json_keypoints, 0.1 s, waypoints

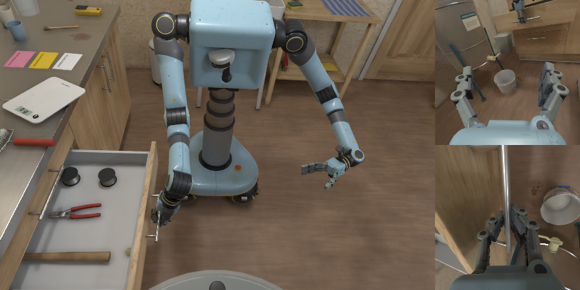R 615 -246 614, 1 -35 -94, 0 94 -35, 5. L 443 351 646, 47 -88 -7, -86 -43 -27, 104. Camera 1147 -126 1550, -69 8 -72, 3 100 8
{"right": {"points": [613.9, -204.0, 726.4, 615.2, -257.3, 618.2, 615.1, -234.1, 609.6]}, "left": {"points": [387.5, 456.6, 654.4, 390.1, 323.9, 628.9, 496.6, 377.4, 663.0]}}

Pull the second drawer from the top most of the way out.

{"right": {"points": [612.4, -167.6, 729.1, 613.2, -218.2, 619.8, 612.9, -199.3, 612.9]}, "left": {"points": [386.9, 456.5, 655.0, 389.5, 323.9, 629.6, 496.0, 377.4, 663.8]}}
